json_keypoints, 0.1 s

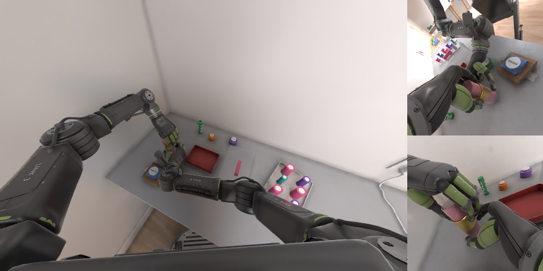R 515 145 55, 69 54 -48, 61 -79 -2, 53, tips 15 13 124, 24 81 126, 6 81 125, -10 41 66, -21 39 59. L 521 154 109, 1 -1 -100, 72 69 0, 42, tips 15 -17 124, 21 -74 126, 4 -75 126, -12 -73 122, -27 -72 109. Base. Head -3 50. Camera 102 -2 638, 65 -4 -76, -6 -100 0
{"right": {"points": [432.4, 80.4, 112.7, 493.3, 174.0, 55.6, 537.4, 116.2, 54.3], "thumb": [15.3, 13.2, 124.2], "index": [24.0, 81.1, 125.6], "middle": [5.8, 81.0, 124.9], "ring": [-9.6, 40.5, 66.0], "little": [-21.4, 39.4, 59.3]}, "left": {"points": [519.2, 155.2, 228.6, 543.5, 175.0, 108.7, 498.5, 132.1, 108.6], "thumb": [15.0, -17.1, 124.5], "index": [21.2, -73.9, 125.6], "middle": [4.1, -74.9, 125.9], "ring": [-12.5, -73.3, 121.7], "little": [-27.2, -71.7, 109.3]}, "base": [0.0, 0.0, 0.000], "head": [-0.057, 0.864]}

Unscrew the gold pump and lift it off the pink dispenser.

{"right": {"points": [433.7, 81.6, 112.4, 500.1, 167.8, 55.0, 533.0, 124.8, 54.0], "thumb": [15.3, 23.2, 124.2], "index": [24.0, 69.1, 125.6], "middle": [5.8, 70.0, 124.9], "ring": [-9.7, 40.5, 66.1], "little": [-21.3, 39.4, 59.4]}, "left": {"points": [519.1, 154.2, 225.5, 537.9, 169.8, 105.7, 503.7, 137.2, 105.4], "thumb": [16.0, -32.2, 121.5], "index": [21.2, -67.9, 123.6], "middle": [4.1, -72.9, 123.9], "ring": [-12.5, -71.4, 121.7], "little": [-27.2, -72.7, 109.4]}, "head": [-0.054, 0.863]}
